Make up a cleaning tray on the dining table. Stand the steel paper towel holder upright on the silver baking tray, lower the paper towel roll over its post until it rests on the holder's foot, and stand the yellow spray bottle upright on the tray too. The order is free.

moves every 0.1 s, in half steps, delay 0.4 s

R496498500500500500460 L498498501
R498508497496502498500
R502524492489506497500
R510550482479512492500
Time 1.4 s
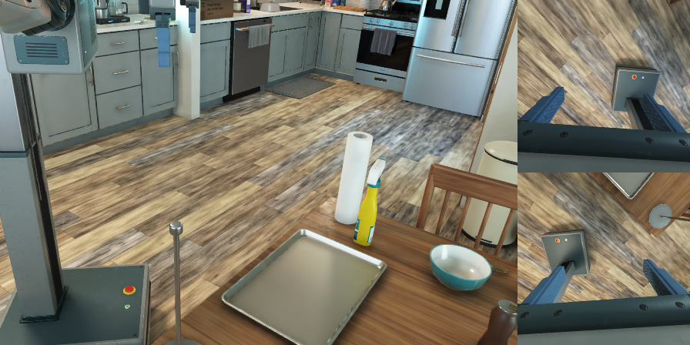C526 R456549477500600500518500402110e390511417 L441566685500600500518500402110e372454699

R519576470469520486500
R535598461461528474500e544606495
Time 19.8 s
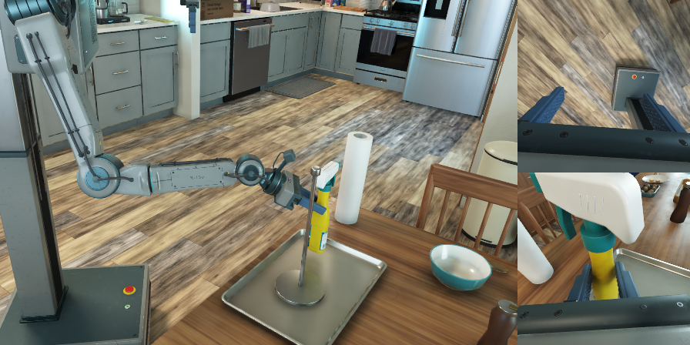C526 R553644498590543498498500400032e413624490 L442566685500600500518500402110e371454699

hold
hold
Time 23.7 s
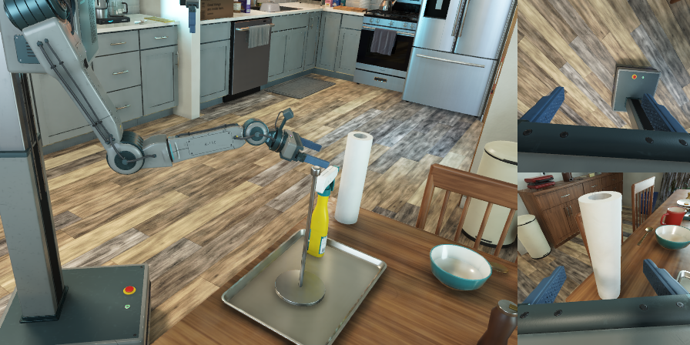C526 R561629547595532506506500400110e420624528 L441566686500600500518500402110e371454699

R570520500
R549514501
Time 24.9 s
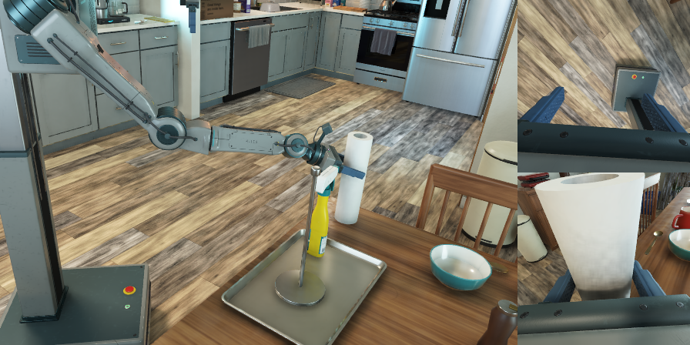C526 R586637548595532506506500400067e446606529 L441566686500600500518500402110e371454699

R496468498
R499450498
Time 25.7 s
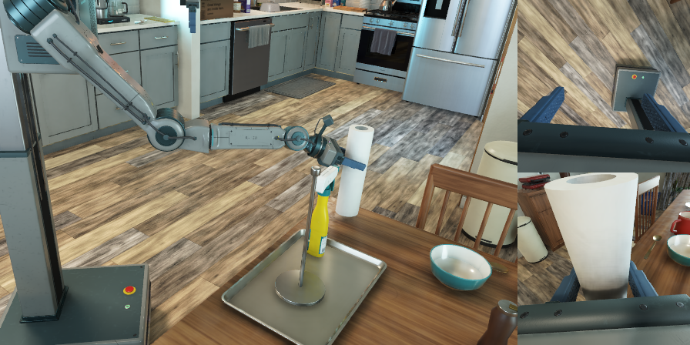C526 R586629548595532506507500400060e445607529 L441566686500600500518500402110e371454699

R505382423502502499500
R504382421500502500500
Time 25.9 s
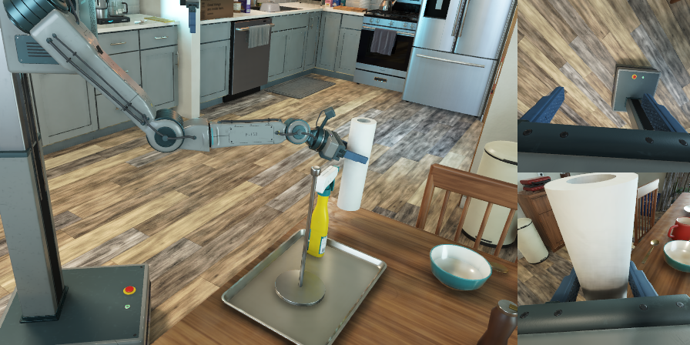C526 R587619543595532506506500400060e445607527 L441566686500600500518500402110e371454699

R504382421
R499384419500502500500
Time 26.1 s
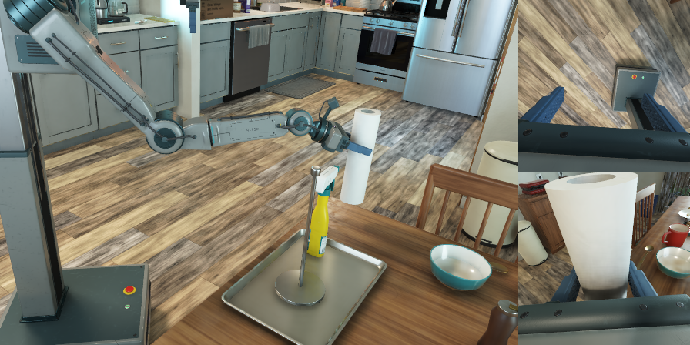C526 R587612539595532506506500400060e446607523 L441566686500600500518500402110e371454699

R495384417
R487386415499504498500
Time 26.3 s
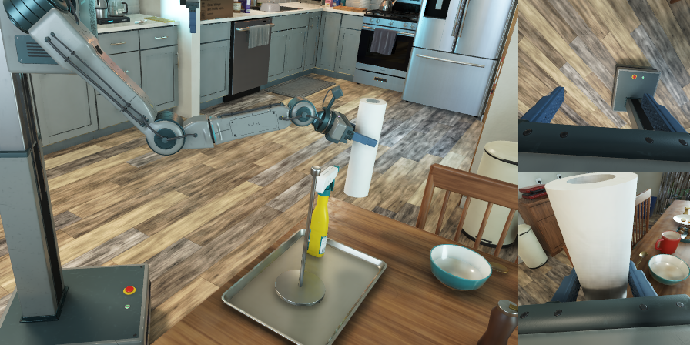C526 R588603533595532505505500400060e448605518 L441566686500600500518500402110e371454699

R476390412499504498500
R464394412500506500500
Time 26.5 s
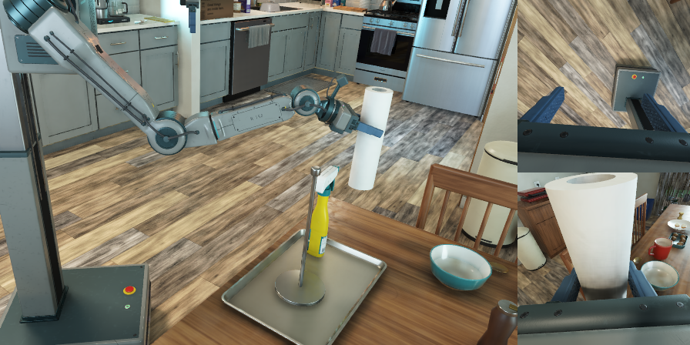C526 R588593526595532505505500400059e450603514 L441566686500600500518500402110e371454699

R454400411
R442406411500506500500
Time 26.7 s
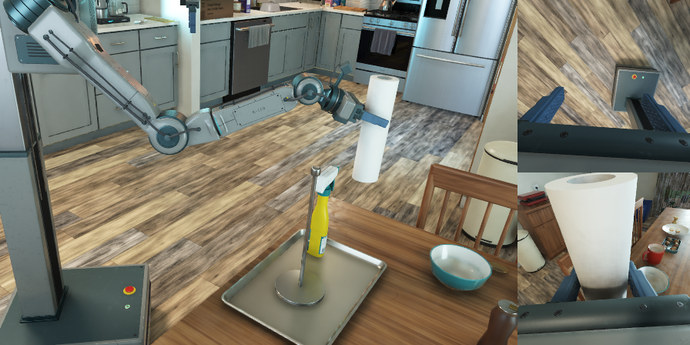C526 R588584519595532504504500400059e452601509 L441566686500600500518500402110e371454699

R434412412
R425418412499506498500
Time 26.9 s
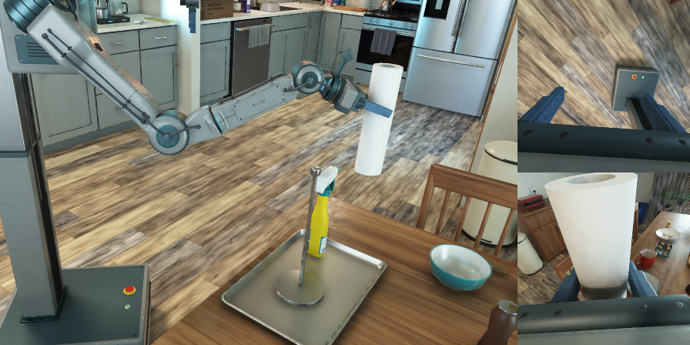C526 R585575512595532503503500400059e452599503 L441566686500600500518500402110e371454699

R418422414500506500500
R411428413500506500500
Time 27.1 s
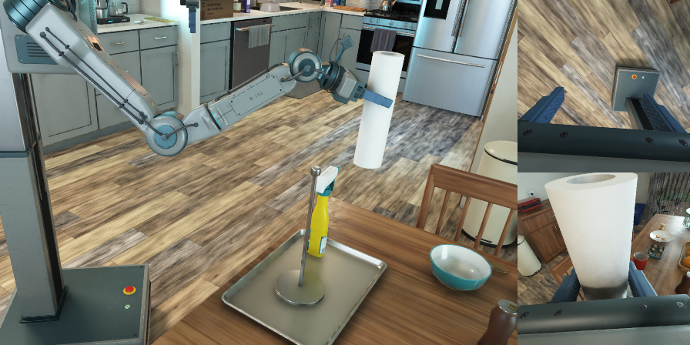C526 R581567505595532501501500400059e452598497 L441566686500600500518500402110e371454699

R408434415500506500500
R407444422500506500500
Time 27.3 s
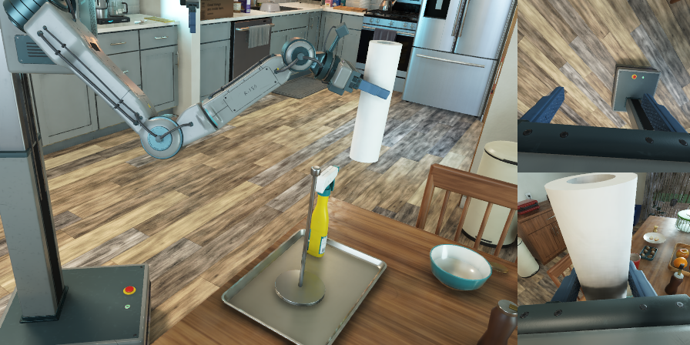C526 R575561497595532500500500400059e450597489 L441566686500600500518500402110e371454699

R414452433500506500500
R430464449500506500500
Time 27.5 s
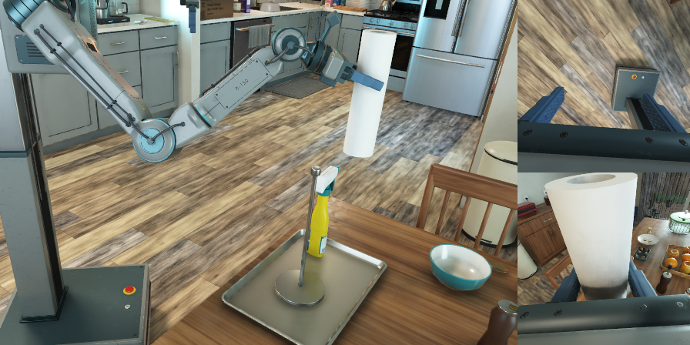C526 R568555490595532498498500400059e448596481 L441566685500600500518500402110e371454699

R451474464
R473484481
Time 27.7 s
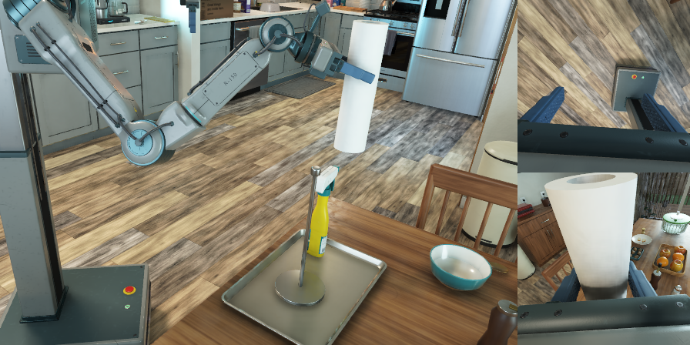C526 R559549482595532496496500400059e444594471 L441566685500600500518500402110e371454699

hold
hold
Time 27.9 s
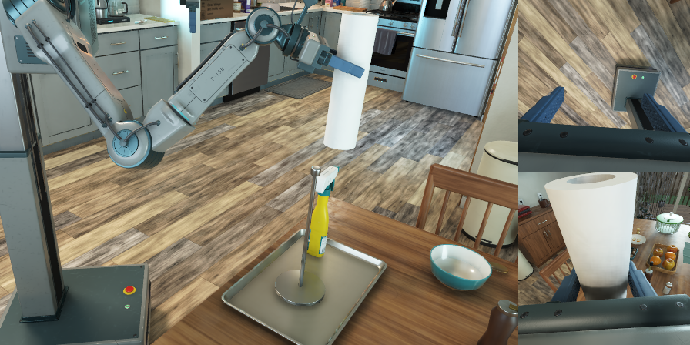C526 R554547478595532495495500400059e440592463 L441566685500600500518500402110e371454699

hold
hold
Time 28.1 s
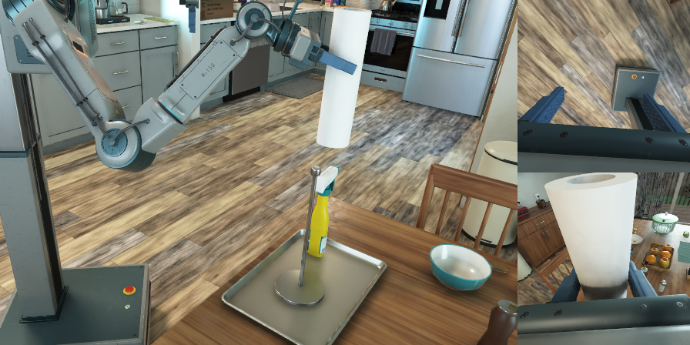C526 R551545476595532494494500400059e438590459 L441566685500600500518500402110e371454699

hold
hold
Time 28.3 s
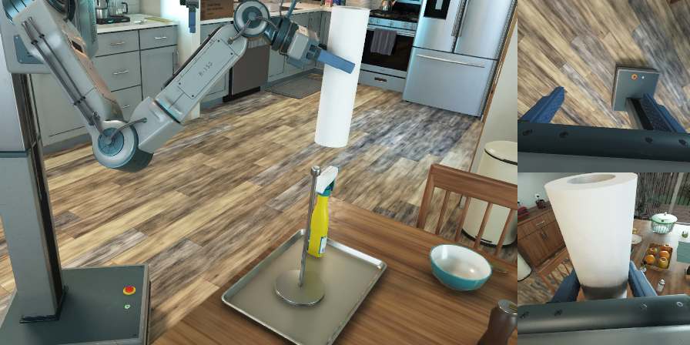C526 R551545476595532494494500400059e437590458 L441566685500600500518500402110e371454699

hold
R495496503
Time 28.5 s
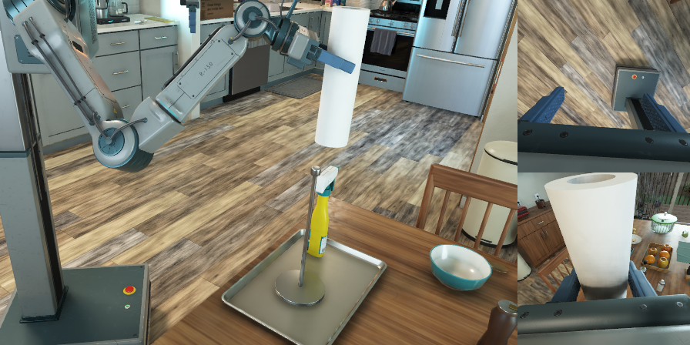C526 R551545476595532494494500400059e437590458 L441566685500600500518500402110e371454699

hold
hold
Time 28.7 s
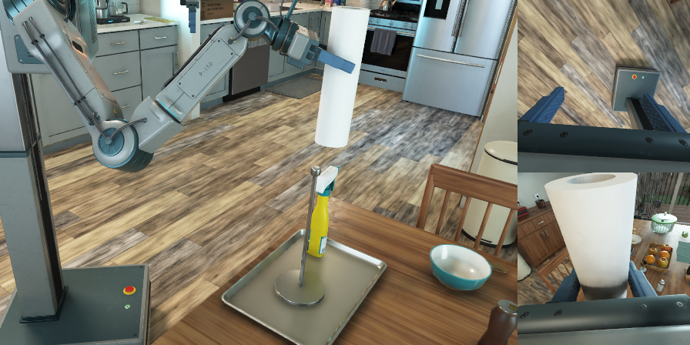C526 R551545476595532494494500400059e437590458 L441566685500600500518500402110e371454699

hold
hold
R485496479
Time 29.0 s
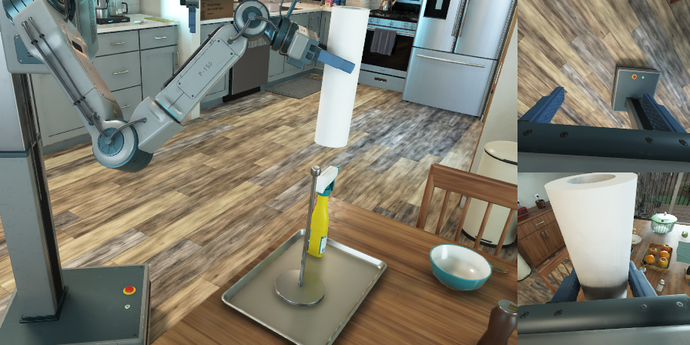C526 R551545476595532494494500400059e437590458 L441566685500600500518500402110e371454699

R473496458
R460498433499500498500
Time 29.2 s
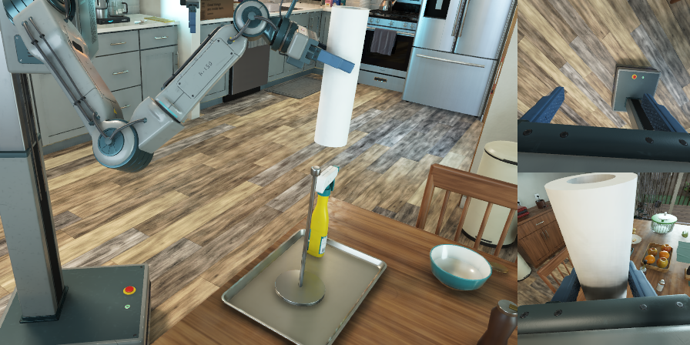C526 R551545476595532494494500400059e437590458 L441566685500600500518500402110e371454699

R452500424
R457512432
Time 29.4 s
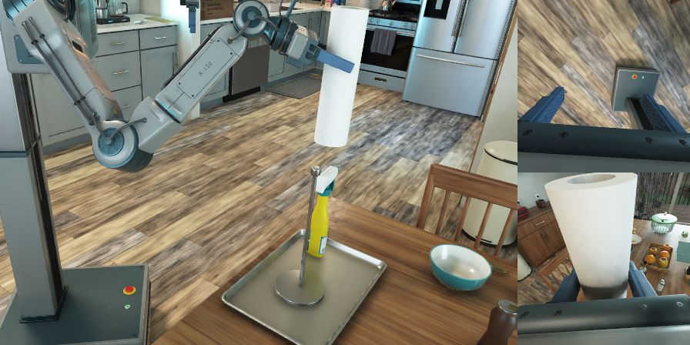C526 R551545476595532494494500400059e437590458 L441566685500600500518500402110e371454699

R468526449
R482538474
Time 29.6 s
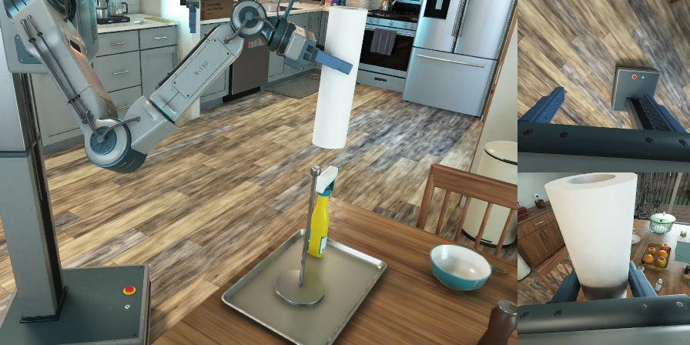C526 R548545471595532494494500400059e432587450 L442566686500600500518500402110e371454699

R492544491
R497552499
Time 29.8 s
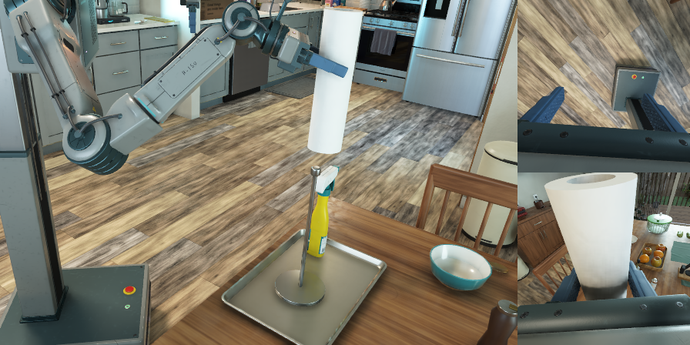C526 R544546463595531494494500400059e424582441 L441566685500600500518500402110e371454699

R497560502
R496576500
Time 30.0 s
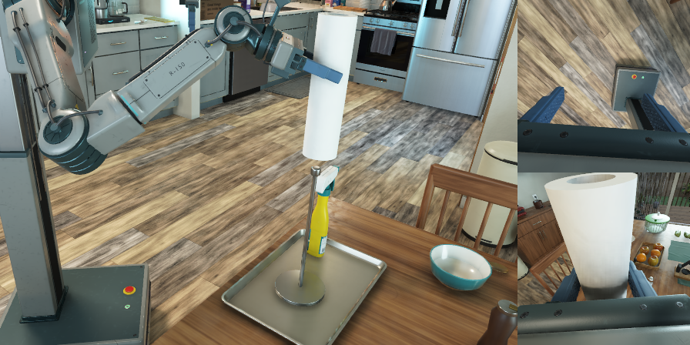C526 R543549461595531494494500400059e419580437 L441566685500600500518500402110e371454699

R493592500
R496614500
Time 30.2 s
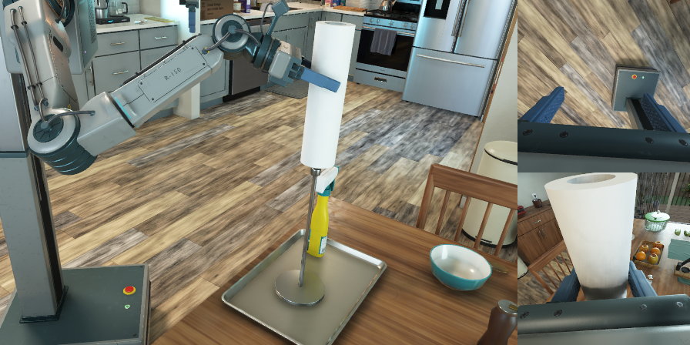C526 R543553461595531494494500400059e417580436 L441566685500600500518500402110e372454698

R496630500
R498642501
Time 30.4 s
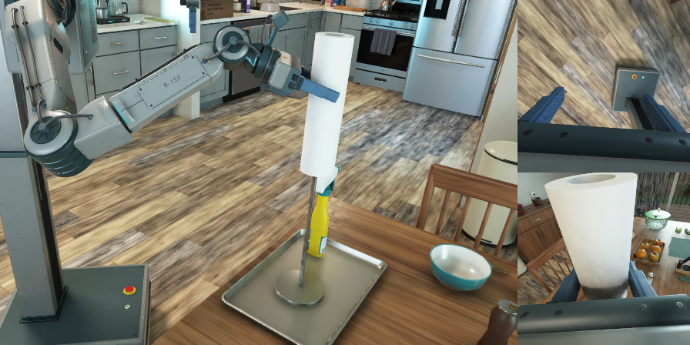C526 R543559461595531494494500400059e414582435 L442566686500600500518500402110e372454698

R497646502
R497646502
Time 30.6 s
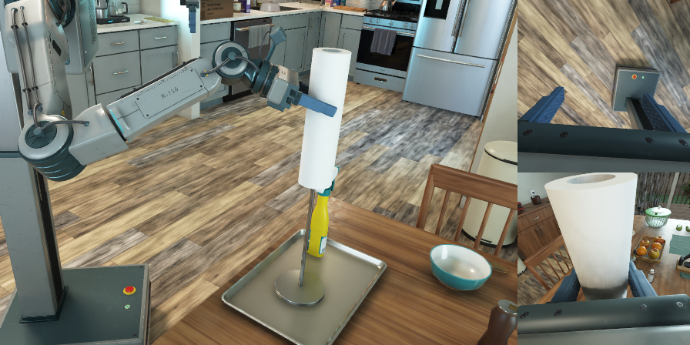C526 R542568461595531494494500400059e411585436 L441566685500600500518500402110e371454699

R496644500
R496642500
